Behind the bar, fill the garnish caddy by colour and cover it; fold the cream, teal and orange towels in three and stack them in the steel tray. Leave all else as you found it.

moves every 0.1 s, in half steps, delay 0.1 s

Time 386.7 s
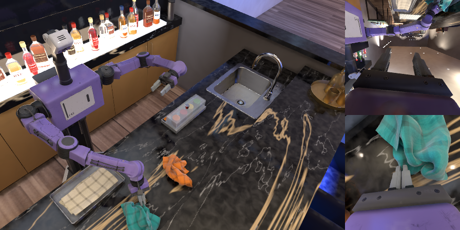C547 R490811382521589460411500454006e398749421 L499727506441521422577485438060e474742603

hold
hold
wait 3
R501486498
R498468499501498498500
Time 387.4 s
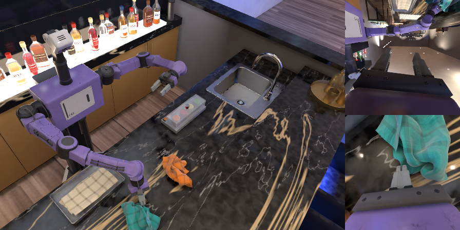C547 R490811382521589459411500454003e398748421 L499727506441521422577485438060e474742603

R499438497497498497500
R495416498496496494500
R494402499494494493500
R493396497494492493500
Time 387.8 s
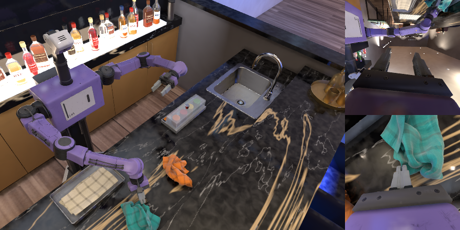C547 R490803382523588459412501453002e395744417 L500727506441521422577485438060e474742603

R494396495493492492500
R494396493493492492500
R493398492491490491500
R493398492490490489500
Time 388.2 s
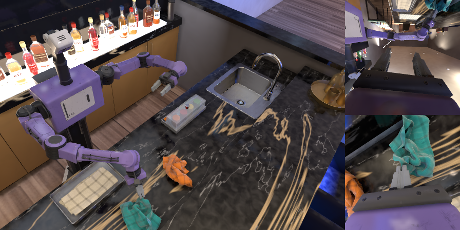C547 R489785381529585456414503449002e390734412 L500727506441521422577485438060e474742603

R492396490488488488500
R492396490488488488500
R492396490488488488500
R493396492488488488500
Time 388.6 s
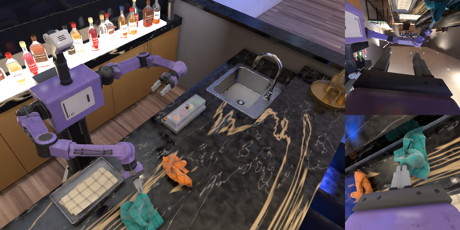C547 R488768380537580453417505444002e384726408 L500727506441521422577485438060e474742603

R494396495486488487500
R495394498486488487500
R496396500488486488500
R497396503490486489500
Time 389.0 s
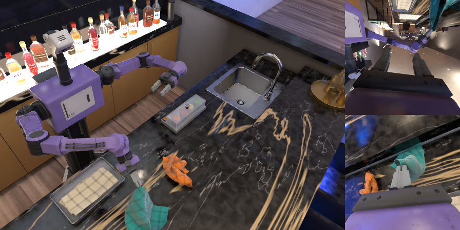C547 R487748379547573450423506437002e377718406 L500727506441521422577485438060e474742603

R498396505489486491500
R496394509487488490500
R495396511488488488500
R494396513488486488500
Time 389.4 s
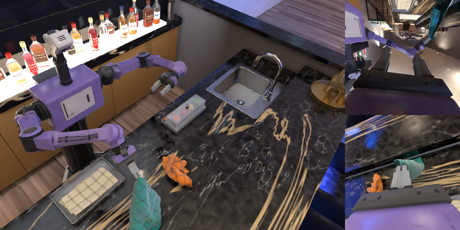C547 R486731380555566449428506431002e373712407 L500727506441521422577485438060e474742603

R493396516490486489500
R491400516490486489500
R492430512493490492500
hold
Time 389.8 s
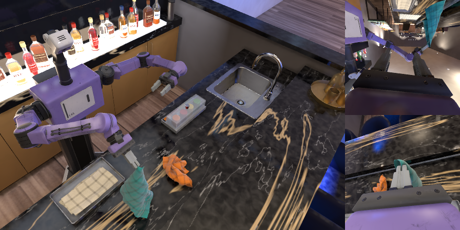C547 R485716382562560450433506426002e371708408 L500727506441521422577485438060e474742603

hold
hold
R501500498
hold
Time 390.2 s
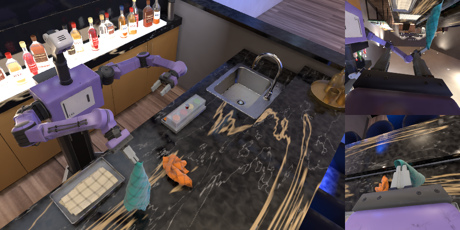C547 R485711383564558450435506424002e370707408 L500727506441521422577485438060e474742603

hold
hold
R496468509497494497500
R491436520494488495500
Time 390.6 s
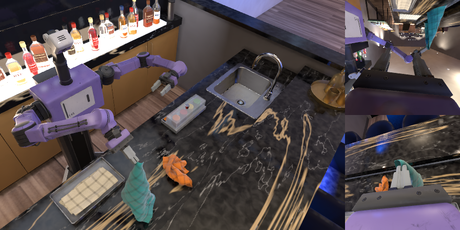C547 R485711383564558450435506424002e370707408 L500727506441521422577485438060e474742603

R484410535492480494500
R481412551493476497500
R485426568495474498500
R491442584497474501500
